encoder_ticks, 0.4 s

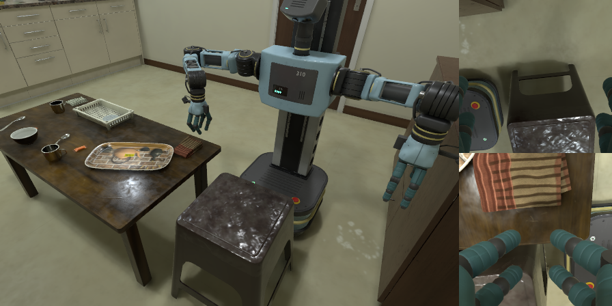R joints 72 86 -74 133 88 -89 -129, 346 -304 129, 0 1 -100, -100 8 0, 24, tips 19 -20 131, 19 20 131, -19 20 131, -19 -20 131. L joints 109 66 -90 77 -86 108 7, 489 446 277, 0 0 -100, 100 -9 0, 112, tips 19 66 131, 19 -66 131, -19 -66 131, -19 66 131. Torso joints 370. Camera 1128 350 705, -69 -44 -57, -54 84 1
2869,3029,1211,3564,3053,1031,583,24,19,-20,131,19,20,131,-19,20,131,-19,-20,131,3283,2801,1026,2925,1064,3279,2123,112,19,66,131,19,-66,131,-19,-66,131,-19,66,131,370

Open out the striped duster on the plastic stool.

2781,3127,1144,3538,2977,1167,416,24,19,-21,131,19,21,131,-19,21,131,-19,-21,131,3283,2801,1026,2925,1064,3278,2123,112,19,66,131,19,-66,131,-19,-66,131,-19,66,131,370
